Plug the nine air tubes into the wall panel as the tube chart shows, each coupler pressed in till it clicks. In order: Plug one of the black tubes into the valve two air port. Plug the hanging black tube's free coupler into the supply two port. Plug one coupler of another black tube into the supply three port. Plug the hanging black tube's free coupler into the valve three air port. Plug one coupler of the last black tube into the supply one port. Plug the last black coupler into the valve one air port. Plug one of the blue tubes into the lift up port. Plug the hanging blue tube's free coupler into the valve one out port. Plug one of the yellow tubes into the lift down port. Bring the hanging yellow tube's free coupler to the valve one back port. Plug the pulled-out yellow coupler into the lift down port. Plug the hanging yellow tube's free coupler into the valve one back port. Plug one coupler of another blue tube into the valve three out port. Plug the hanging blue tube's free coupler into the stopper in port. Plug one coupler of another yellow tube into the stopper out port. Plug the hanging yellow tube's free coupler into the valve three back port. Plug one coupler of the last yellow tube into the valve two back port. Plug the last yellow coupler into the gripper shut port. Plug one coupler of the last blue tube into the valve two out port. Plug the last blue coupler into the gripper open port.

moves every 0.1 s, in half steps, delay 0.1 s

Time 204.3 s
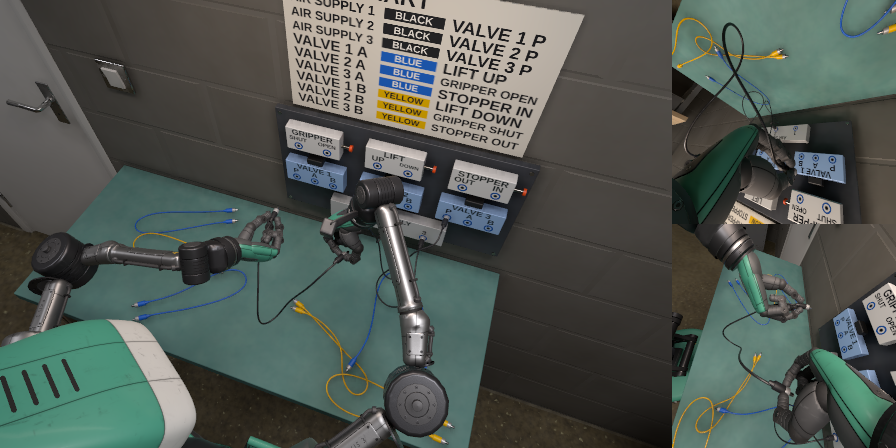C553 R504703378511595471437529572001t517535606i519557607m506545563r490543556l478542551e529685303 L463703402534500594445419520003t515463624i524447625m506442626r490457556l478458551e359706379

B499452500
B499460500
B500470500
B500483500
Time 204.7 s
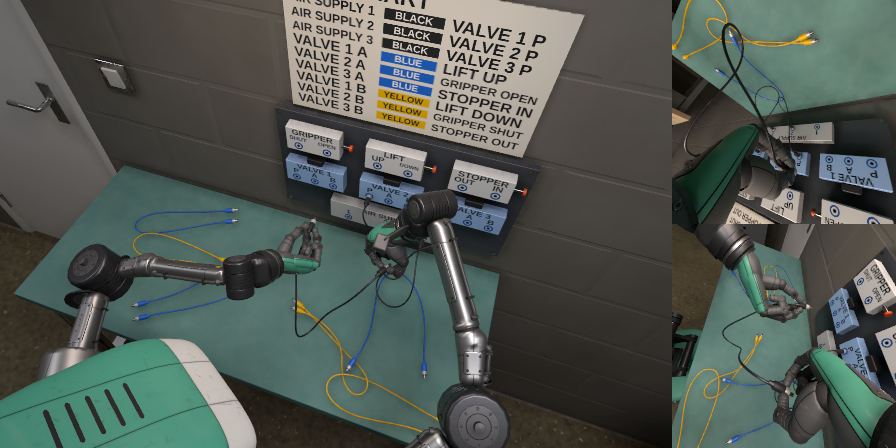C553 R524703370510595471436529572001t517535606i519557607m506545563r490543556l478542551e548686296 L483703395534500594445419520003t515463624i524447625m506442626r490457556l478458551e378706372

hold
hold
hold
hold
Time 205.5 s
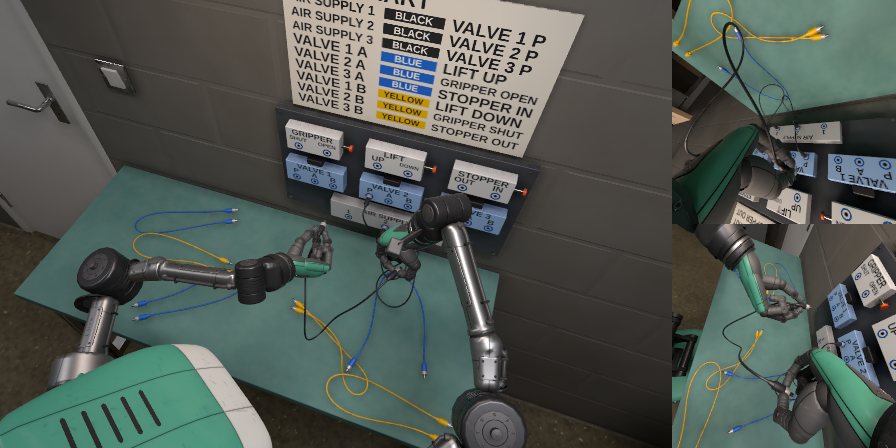C553 R527703369511595471437529572001t517535606i519557607m506545563r490543556l478542551e552685294 L487703393534500594445419520003t515463624i524447625m506442626r490457556l478458551e382706370

L509562515
R500500500 L512586522
L515598524502502501500
L515604524
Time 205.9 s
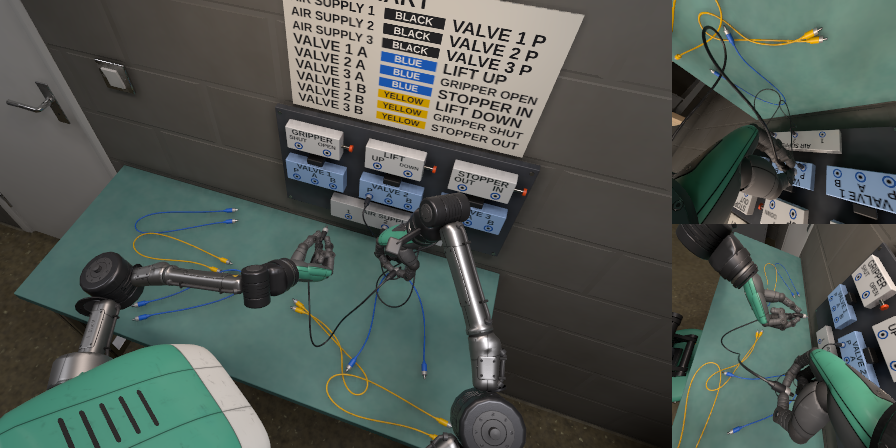C553 R527703369511595471437529572001t517535606i519557607m506545563r490543556l478542551e552685294 L488714396534500594444419520003t515463624i524447625m506442626r490457556l478458551e382712370

L514604526
L515602529500502500500
L519594536
L526564560
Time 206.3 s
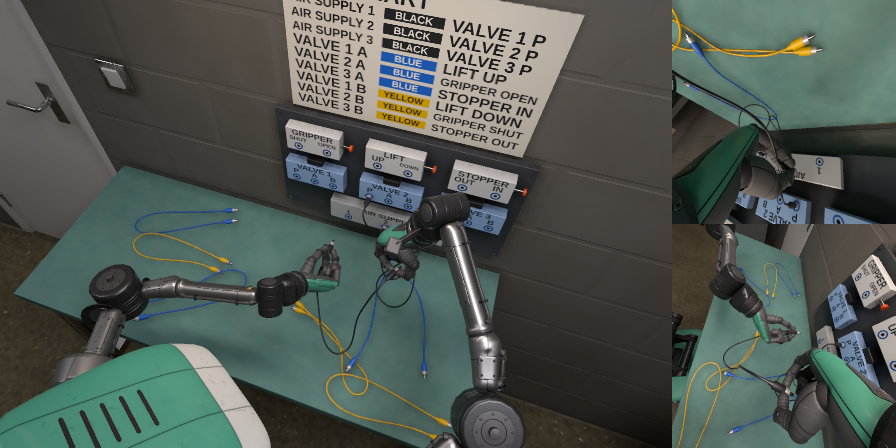C553 R527703369511595471437529572001t517535606i519557607m506545563r490543556l478542551e552685294 L492736403534500594445419520003t515463624i524447625m506442626r490457556l478458551e382722369

L530532582
L527508575
L519500555500502500500
L510496533
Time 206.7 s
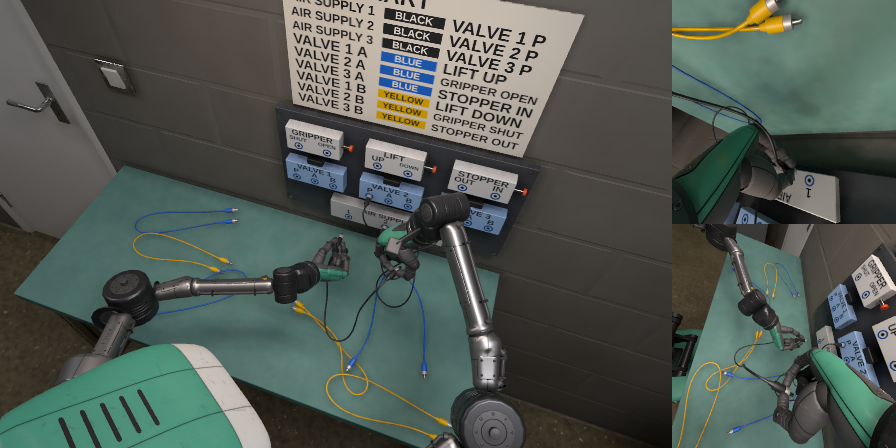C553 R527703369511595471437529571001t517535606i519557607m506545563r490543556l478542551e552685294 L498746417534500594445419520003t515463624i524447625m506442626r490457556l478458551e387725368

L506494516
hold
hold
hold
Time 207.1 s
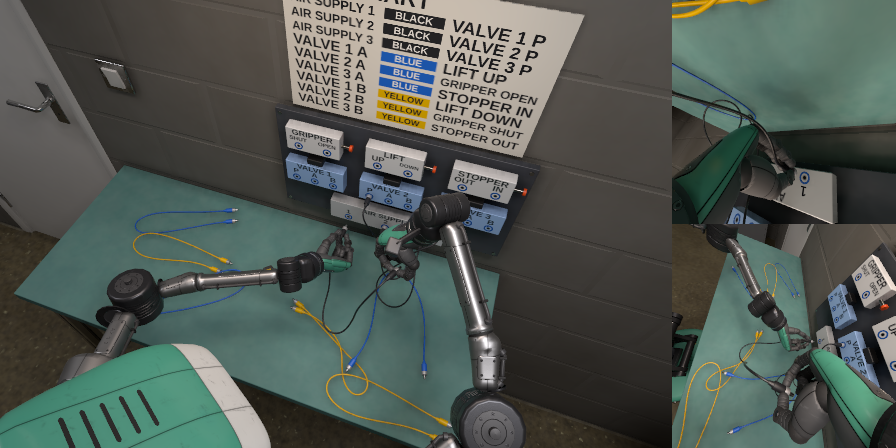C553 R527703369511595471437529571001t517535606i519557607m506545563r490543556l478542551e552685294 L499746422535500594445419521003t515463624i524448625m506442626r490457556l478458551e389725369

hold
hold
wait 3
L499496523491504503500t501485495i498508497m500510496
L500490543485508505500
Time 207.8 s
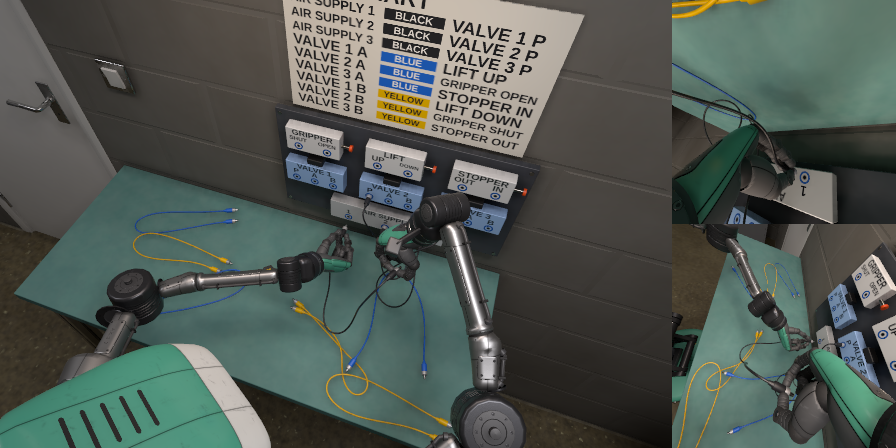C553 R527703369511595471437529571001t517535606i519557607m506545563r490543556l478542551e552685294 L499746422535500594445419521003t515463624i524448625m506442626r490457556l478458551e389725369

L505488537489506502500t501484494i497508497
L508498517i497508497m499511495
L512500508
L510500507t501489496i499506498m499509496
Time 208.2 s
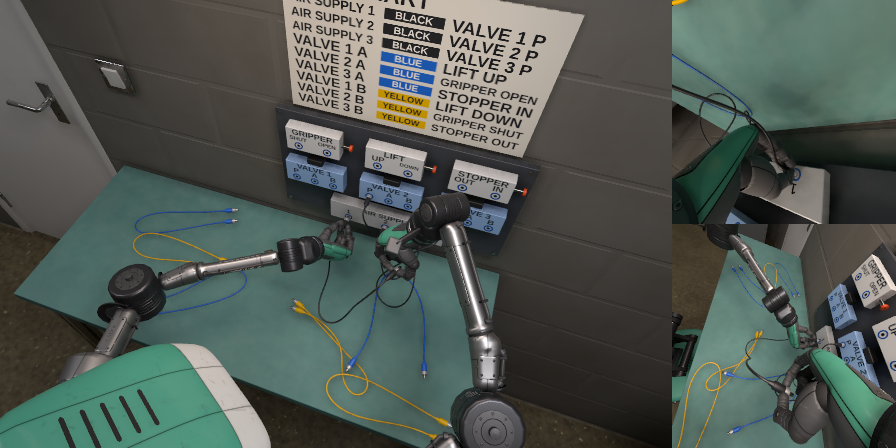C553 R527703369511595471437529571001t517535606i519557607m506545563r490543556l478542551e552685294 L501745428539508592448420529002t515462624i524448625m506442626r490457556l478458551e391721369

L507500512t501488496e509490501
L505502515t502487495i498507497m500510495
Lt502485495m500511495
Lt502484494i497507497
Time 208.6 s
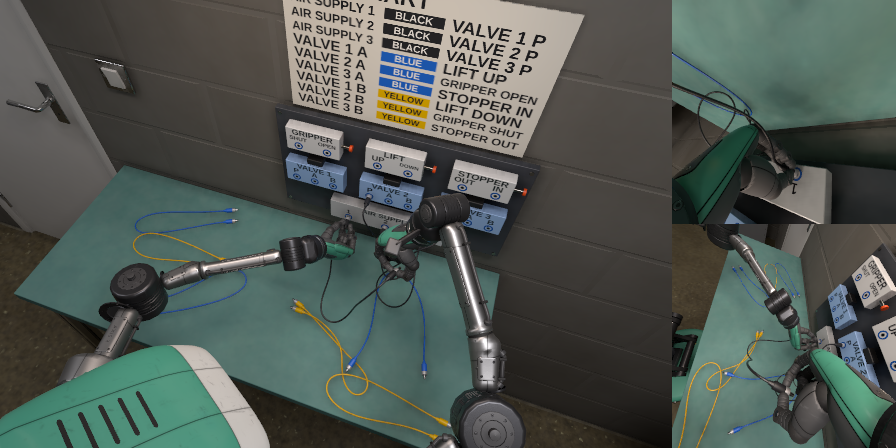C553 R527702369511595471437529572001t517535606i519557607m506545563r490543556l478542551e552686294 L502745429539508592448420529001t515462624i524449625m506442626r490457556l478458551e393720369

hold
L501500510
hold
hold
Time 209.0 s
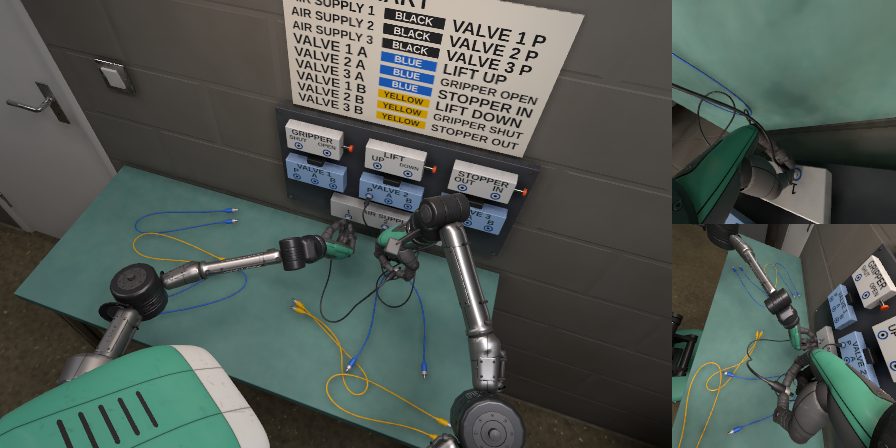C553 R527702369511595471437529572001t517535606i519557607m506545563r490543556l478542551e552686294 L502745429539508592448420529001t515462623i523449625m507442626r490457556l478458551e393720369

hold
L498500506t502486495i499506497m499510495r500500501
L497500501t501494498i500499499m499504497r500501502l501502502
L498500499504498501500t501503500i500491500m500498498r500501505l501502505
L499500494508496498500t500507501i500490501m500496499r500502505l501502508
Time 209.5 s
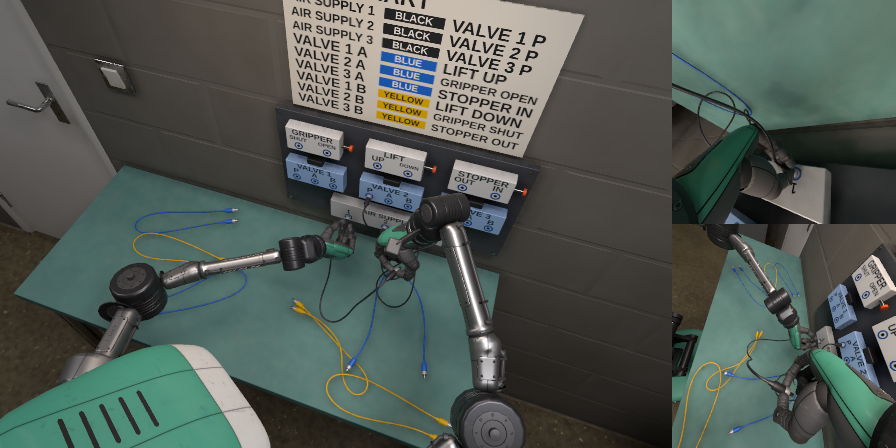C553 R527703369511595471437529572001t517535606i519557607m506545563r490543556l478542551e552686294 L502745429539508592448420529001t515462623i524449625m506442626r490457556l478459551e392720369

L498500489509494497500t500508501i500490500r500501504l500501506
L497500486509494497500i500495500
L498500489t500502500i500498500r500500502
Li500501500r500500502l500500501
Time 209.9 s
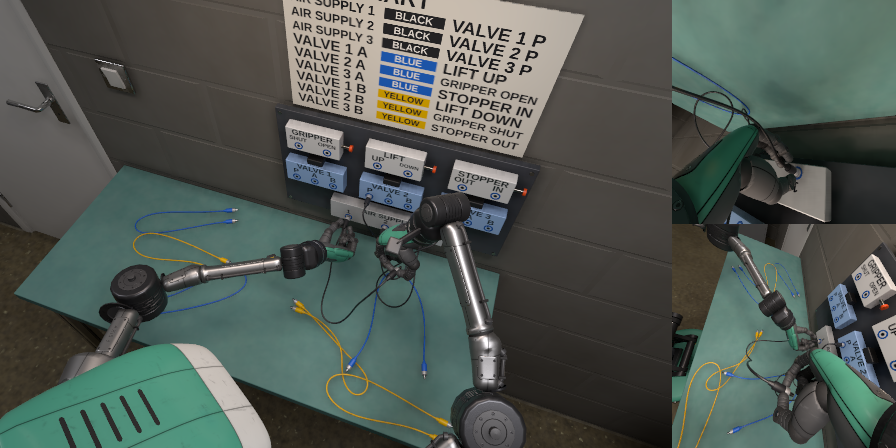C553 R527703369511595471437529572001t517535606i519557607m506545563r490543556l478542551e552686294 L501745428535501594445419522016t515469624i524437625m506438625r490459562l479461559e392722369

Lt500499500i500501500r500500502
Lr500500502
hold
Lr500501501
Lt500497500i500503500m500504500
L500498500t500496500i500504500m500505500
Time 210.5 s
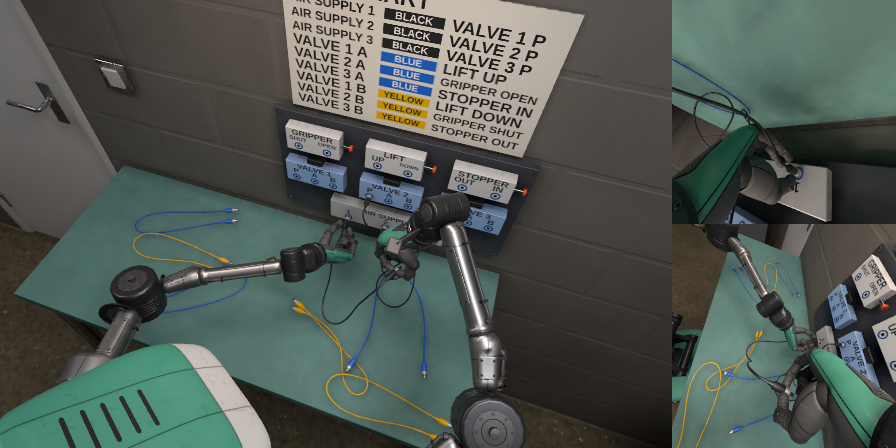C553 R527703369511595471437529571001t517535606i519557607m506545563r490543556l478542551e552686294 L501745427535500594445419521016t515468624i524438625m506437625r490459566l478461560e392722369

Lt500496500i500504500m500505500
Lt500496500i500504500m500505500
Lt500496500i500504500m500505500
Lt500496500i500505500m500505500
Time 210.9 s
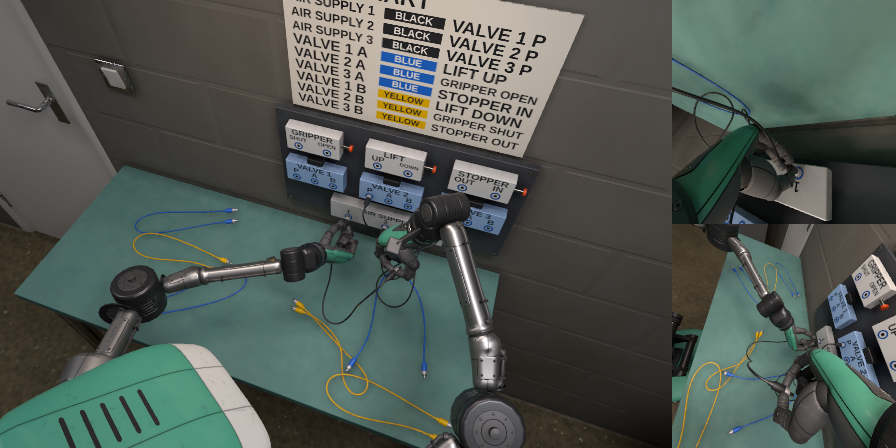C553 R527703369511595471437529571001t517535606i519557607m506545563r490543556l478542551e552686294 L501745427535500594445419521006t515464624i524442625m506443625r490460566l478461560e392722369

Lt500496500i500505500m500505500
Lt500501500i500505500m500506500
Li499500500m500506500
Lt500494499i499503499m500502499
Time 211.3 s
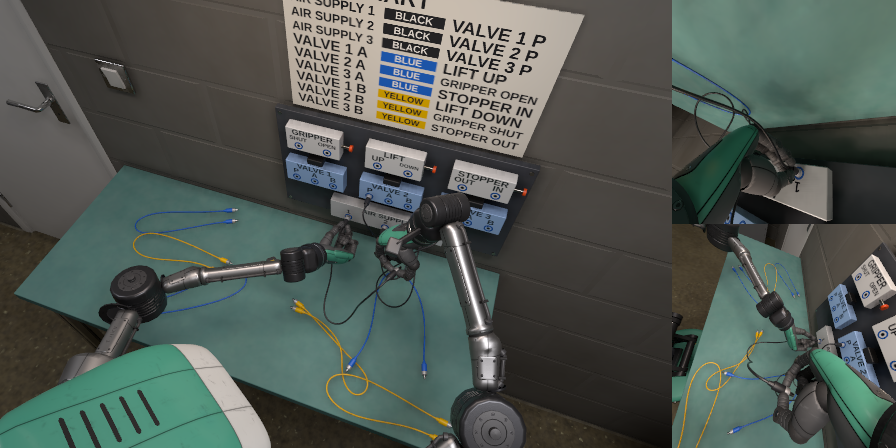C553 R527703369511595471437529572001t517535606i519557607m506545563r490543556l478542551e552686294 L501745427535500594445419521000t515462625i525446626m506448626r490460566l478461560e392722369

Lt501488497i498505498m500503497r500500498l501499498
L500500507t501486496i498506498m499503497r500500497
L503500509t501486495i498508497r500500497l501500497
L506500513t501486495m499504498r500500497l500500497
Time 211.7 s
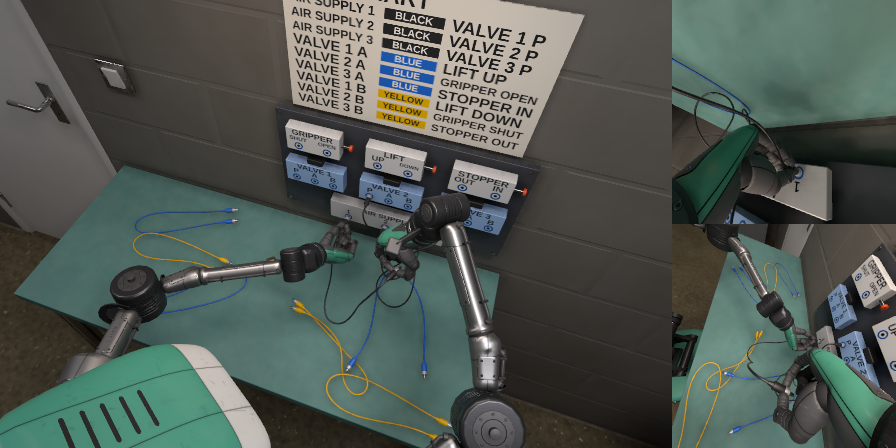C553 R527703369511595471437529572001t517535606i519557607m506545563r490543556l478542551e552686294 L501745427535501594445419521000t515460625i524446626m506451624r490460564l479460558e392722369

L505500518t502486495i498509497m500504498r500500497
L505500522r500500497l500500498
L505500522r500500497l501499498
hold
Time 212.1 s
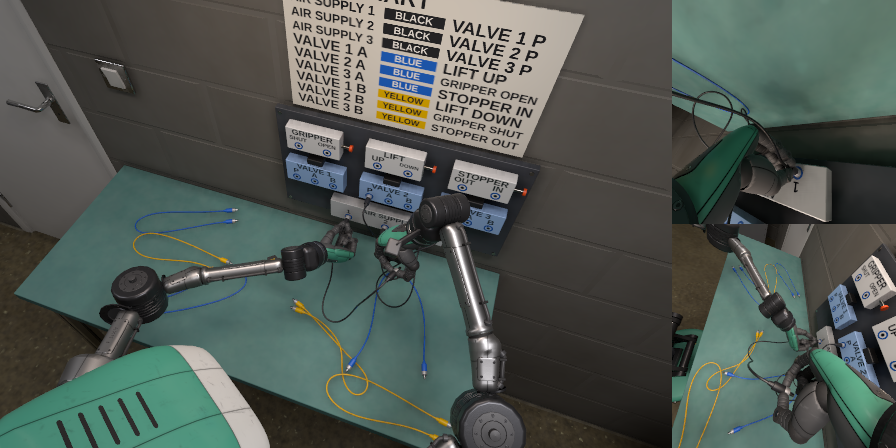C553 R527702369511595471437529572001t517535606i519557607m506545563r490543556l478542551e552686294 L502745428535501594445419521000t514459624i524446626m506452624r490460560l479460555e393722369

Lr500499498l500499498
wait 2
Lr499499498l500499498
hold
L503500514
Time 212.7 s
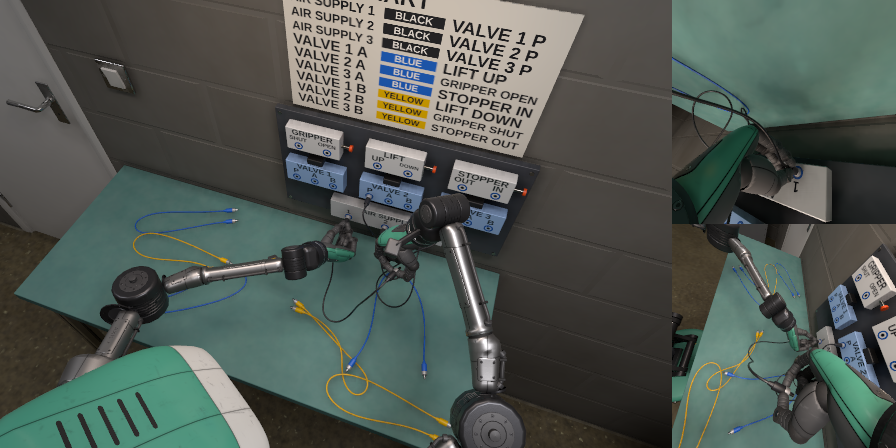C553 R527702369511595471437529572001t517535606i519557607m506545563r490543556l478542551e552686294 L502745428535501594445419521000t514459624i524446626m506452624r490459557l478459552e393722369

L500500507r500498499
L498498503
L498500499
L497500498
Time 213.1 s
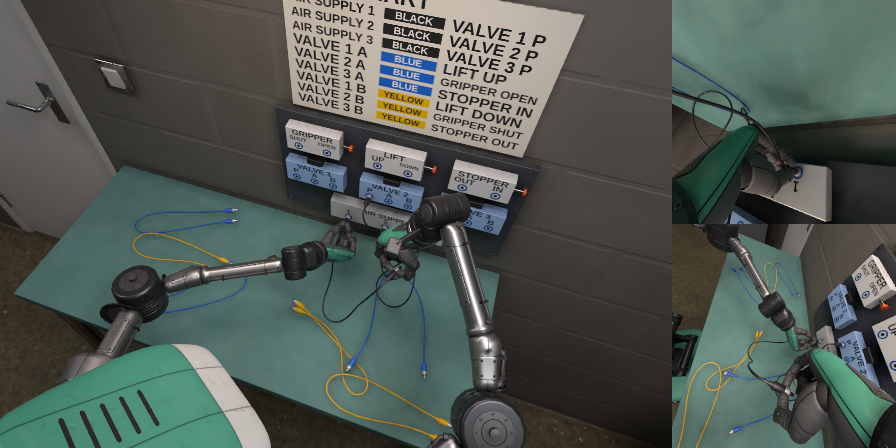C553 R527703369511595471437529572001t517535606i519557607m506545563r490543556l478542551e552686294 L501744428535501594445419521000t515459624i524446626m506452624r490457556l478458551e393722369

Rt502508496
Lt501491497i498506498m500502499
hold
hold
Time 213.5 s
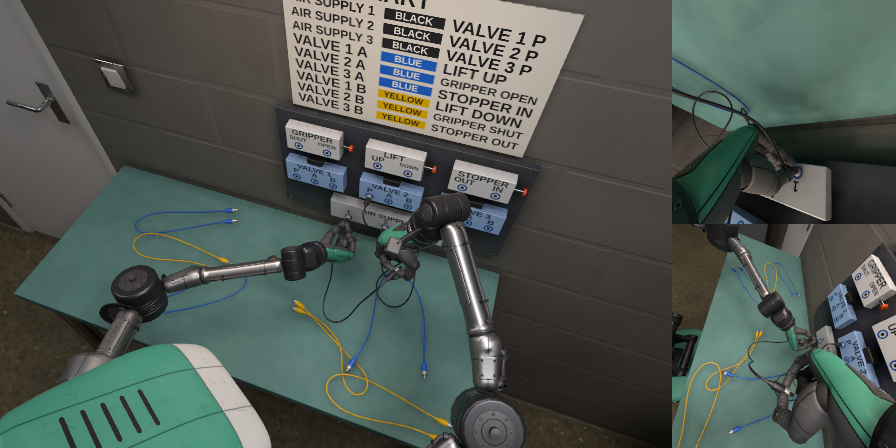C553 R527703369511595471437529572001t518535606i519557607m506545563r490543556l478542551e552686294 L501744428535500594445419521000t515459624i524446626m506452624r490457556l478458551e392722369

hold
hold
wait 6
R482512517 Lt501492497m500501499r500500501
R463528535 Lt501500499i500499499m500494501r500500503l501501503
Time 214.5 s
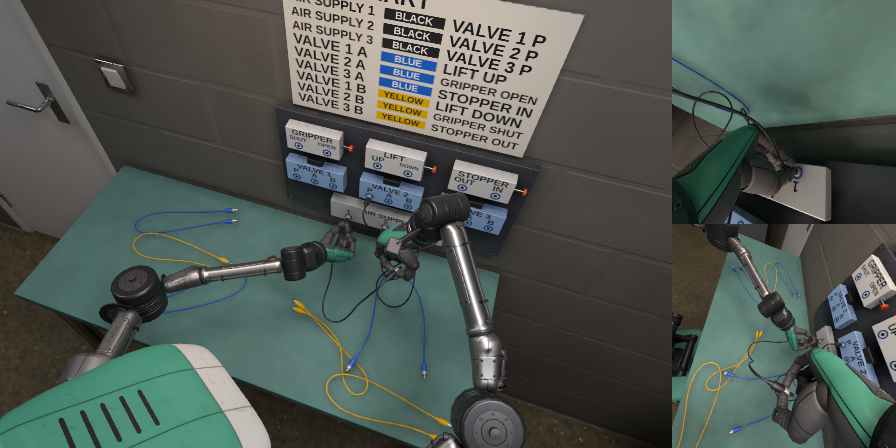C553 R527703369511595471437529571001t518535606i519557607m506545563r490543556l478542551e552686294 L501745428535500594445419521000t515459624i524446626m506452624r490457556l478458551e392722369

R448540550 L499500497t500510500i500490499m501485501r500502508
R442544555 L497498491t500515500i500488500m501480502r500502505l501502507
R438546558 L493498478t500514501i500487500m500483501r500501503l500501504
R441546557e463504545 L488498464501500498500i500493500m499492500r500500502
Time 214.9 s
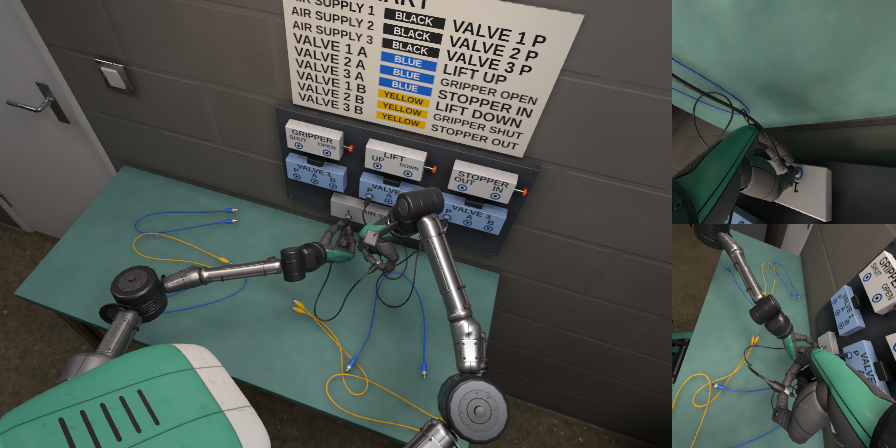C553 R517710379511595470436530571001t518535606i519557607m506545563r490543556l478542551e547687303 L501745427535501594445419521014t515467624i524438626m507439625r490459562l479460555e392722369

R451538547502498501500 L480498446m499498500l500500502
R462526533 L474494433r500500502
R479514517 L475480429500508500500r500500502
L475462429500516500500l500500501
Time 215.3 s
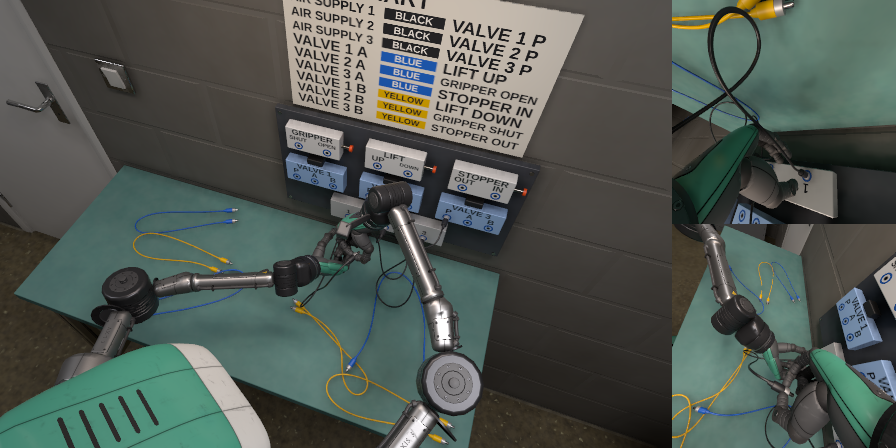C553 R507719389511595470436530571001t518535606i519557607m506545563r490543556l478542551e540689311 L497744416535500594445419521029t515475625i524431626m506431625r490459564l479460558e386724369

L473450428501520498500r500501501
L473446425501522498500r500501501
L473446425503522499500
L473448425502522501500
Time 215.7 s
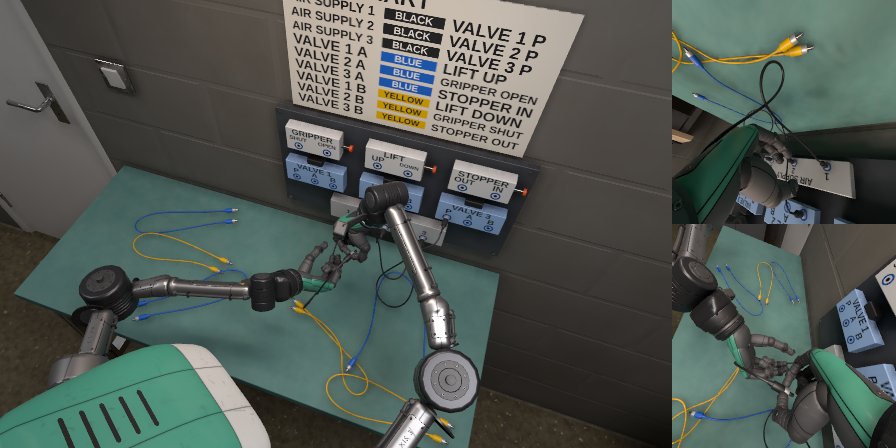C553 R506719390511595471436529571001t518535606i519557607m506545563r490543556l478542551e540689312 L491735401548499588448419528029t515475625i524431626m506431625r490460566l478461559e375720368

L475446424500522500500
L484444425501524498500
L510440433501524498500
L533442443501524498500
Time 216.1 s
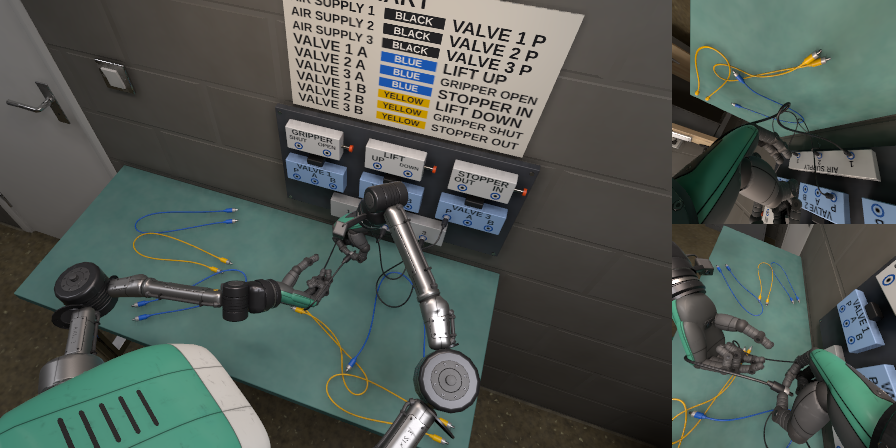C553 R506719390511595471436529571001t519535606i519557607m506545563r490543556l478542551e540689312 L487724385561498579453419535029t515475625i524431626m506431625r490460566l479460559e367715367

L539452459501518498500
L532468476501514498500l500501500e524476506
L520480487
L509490494500504500500
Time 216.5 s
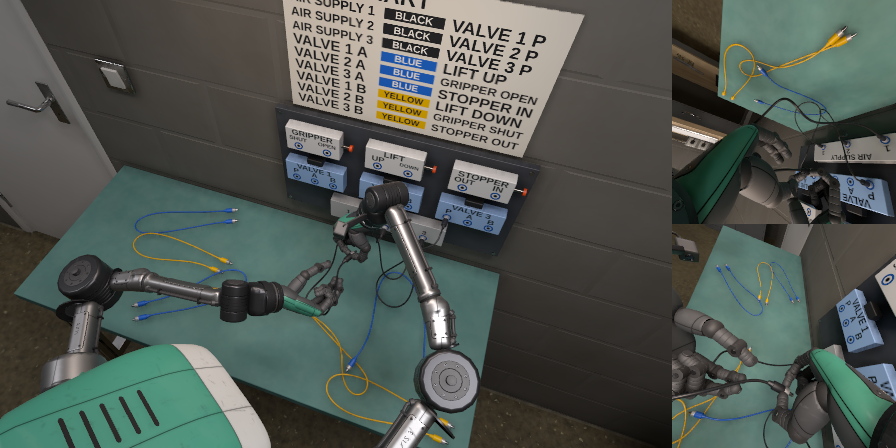C553 R506719390511595471436529571001t518535606i519557607m506545563r490543556l478542551e540689312 L494714375571497570457419541029t515475625i524431626m506431625r490460566l479461559e372710369

L502494497
hold
hold
hold
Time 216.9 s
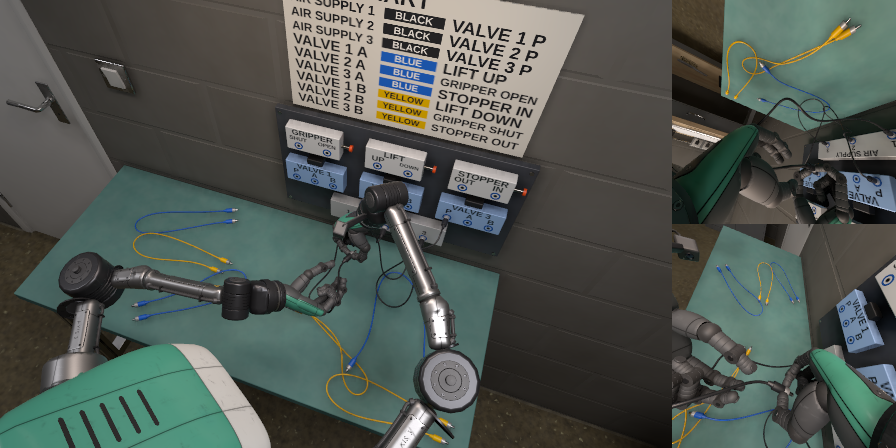C553 R506719390511595471436529571001t518535606i519557607m506545563r490543556l478542551e540689312 L495713374573497569458419541029t515475625i524431626m506431625r490460566l479461559e373708369

Ll501500501
hold
hold
Ll500499500
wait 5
Rt500508497i501491495
L503498502l499501500
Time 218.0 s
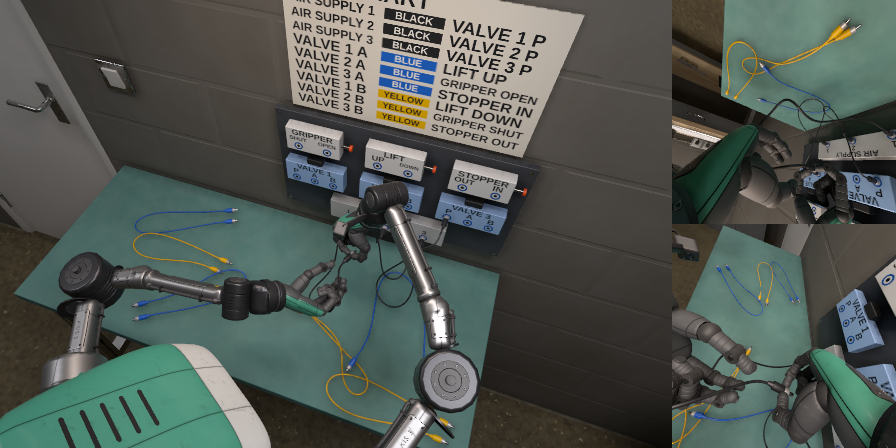C553 R506719390511595471436529571001t518535605i519557607m506545563r490543556l478542551e540689312 L495713374573497569458419541029t515475625i524431626m506431625r490460566l479460560e373709369

L521496516498494503500
L536496528496490507500
L533502534497492505500
R500500500 L520508532499496502500
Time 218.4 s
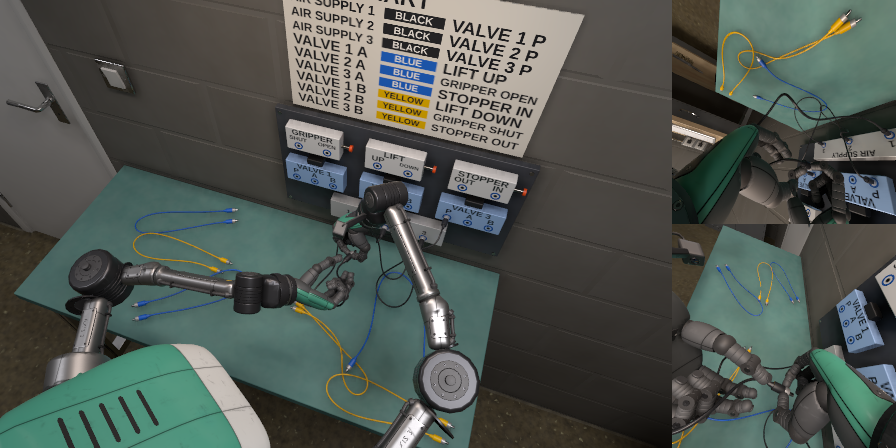C553 R506719390511595471436529571001t517535606i518557607m506545563r490543556l478542551e540689312 L500713378570501572458419541029t515475625i524431626m506431625r490460566l478461560e378707370

L504512527
L494510520
L490508515
L493506510
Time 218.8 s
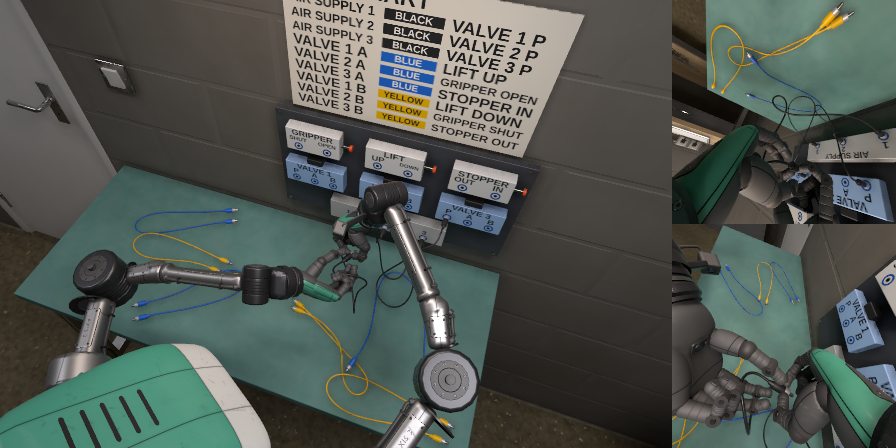C553 R506719390511595471436529571001t517535606i518557607m506545563r490543556l478542551e539689312 L501715384569501573458419541029t515475625i524431626m506431625r490460566l478461560e380708370

L498504503
hold
hold
hold
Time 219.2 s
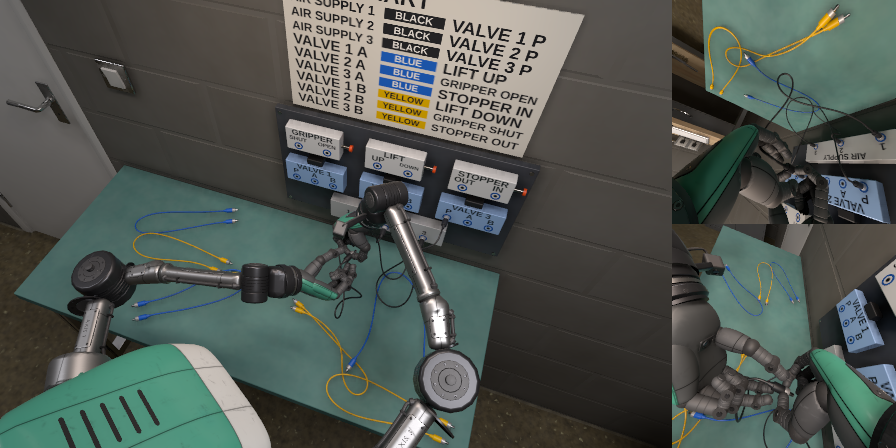C553 R506719390511595471436529571001t517535606i518557607m506545563r490543556l478542551e540689312 L501716385569501572458419541029t515475625i524431626m506431625r490460566l478461560e378709370

hold
Lt500496500i500503500m500502500l501500500
Lt500494500i500506500m500505500
Lt500494500m500505500
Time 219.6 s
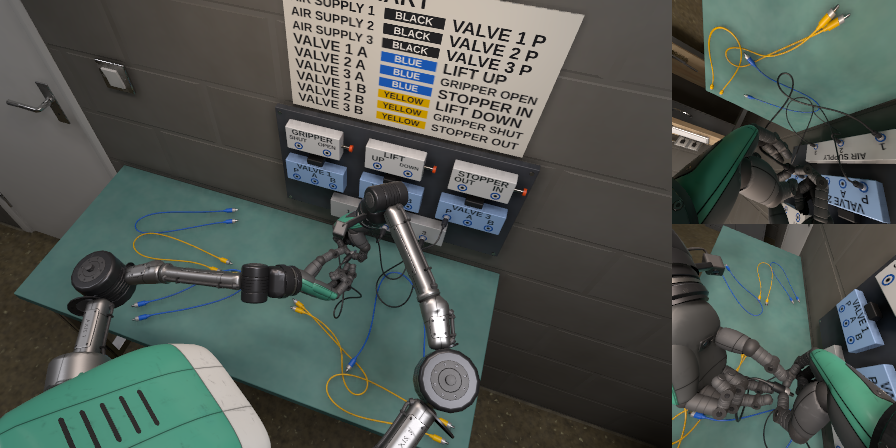C553 R506719390511595471436529571001t517535606i518557607m506545563r490543556l478542551e540689312 L500716385569501572458419541026t515474625i524433626m506432625r490460566l479461560e378709370

Lt500494500i500506500m500505500
Lt500495500i500506500m500505500
Lt500495500i500506500m500505500
Lt500494500i500506500m500506500
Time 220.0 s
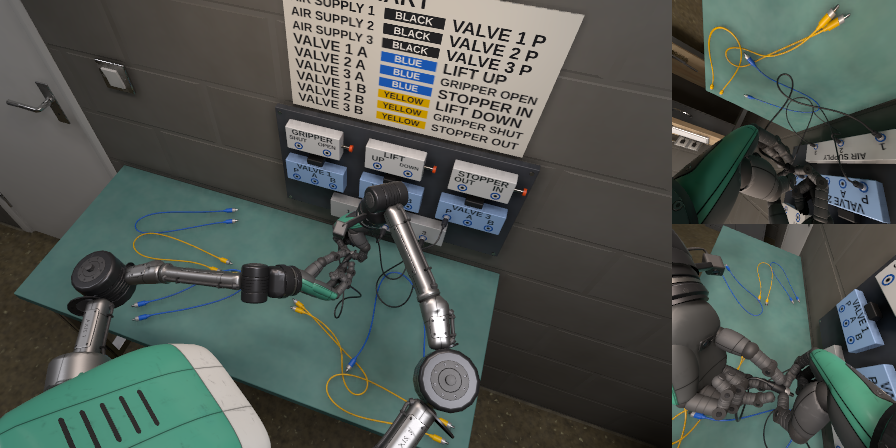C553 R506719390511595471436529571001t517535606i518557607m506545563r490543556l478542551e540689312 L500716385569501572458419541012t515466625i524440626m506439626r490460566l479461560e378709370

Lt500494500i500503500m500506500
Lt500498499i499501499m500506499
Lt500495499i499505499m500503499
Lt501488496i498509498m500505497r500500498l500499498
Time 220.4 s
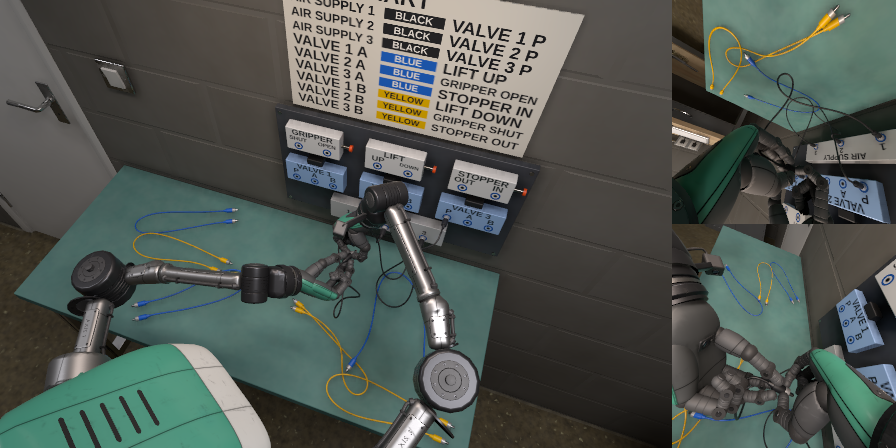C553 R506719390511595471436529571001t517535606i518557607m506545563r490543556l478542551e539689312 L500716385569501572458419541006t515464625i524442626m506443626r490460566l479461560e378709370

Lt501484495i498510497m500507497r500500497l501500497
Lr500500497l501500497
Lr500500497l501500497
Li498509497r500500497
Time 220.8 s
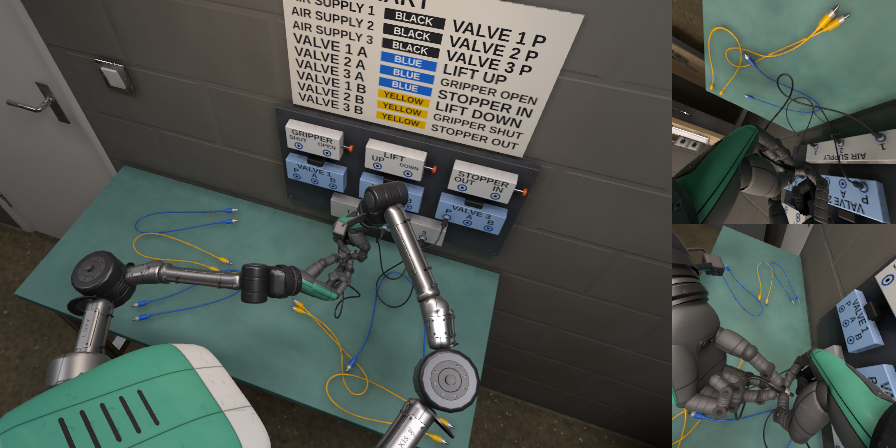C553 R506719390511595471436529571001t517535606i518557607m506545563r490543556l478542551e539689312 L500716385569501572458419541004t515463625i524444626m506444626r490460563l479461557e378709370

Lr500500497l500500498
Lr500500497l500500498
hold
Rt501506498i502492496 Lr500499497l500499498
Rt500502499i500497498 Lt501486496i498508497m500506497l500499498
Rt500499500i500501500 Lt501487496
